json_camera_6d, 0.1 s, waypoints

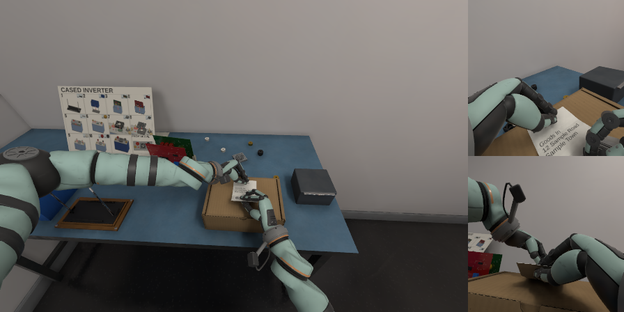R 31 126 532, -65 -17 74, 25 -97 0, 0, tips 13 33 105, 18 40 105, 4 45 105. L 37 78 593, 63 62 47, -28 74 -61, 0, tips 11 -33 104, 18 -40 105, 3 -41 104. Base. Camera 569, -1 -74 -67
{"right": {"position": [0.031, 0.126, 0.532], "rotation": [-0.722, -0.184, -0.668, 0.248, -0.969, -0.002], "gripper": 0.000, "thumb": [0.013, 0.033, 0.105], "index": [0.018, 0.040, 0.105], "middle": [0.004, 0.045, 0.105]}, "left": {"position": [0.037, 0.078, 0.593], "rotation": [0.729, -0.253, -0.637, -0.277, 0.741, -0.611], "gripper": 0.000, "thumb": [0.011, -0.033, 0.104], "index": [0.018, -0.040, 0.105], "middle": [0.003, -0.041, 0.104]}, "base": [0.000, 0.000, 0.000]}

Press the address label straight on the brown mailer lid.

{"right": {"position": [0.031, 0.127, 0.534], "rotation": [-0.722, -0.183, -0.667, 0.247, -0.969, -0.002], "gripper": 0.000, "thumb": [0.016, 0.043, 0.101], "index": [0.017, 0.033, 0.102], "middle": [0.004, 0.042, 0.104]}, "left": {"position": [0.040, 0.091, 0.589], "rotation": [0.730, -0.253, -0.634, -0.269, 0.747, -0.608], "gripper": 0.000, "thumb": [0.012, -0.036, 0.103], "index": [0.018, -0.040, 0.104], "middle": [0.004, -0.040, 0.104]}, "base": [0.000, 0.000, 0.000]}
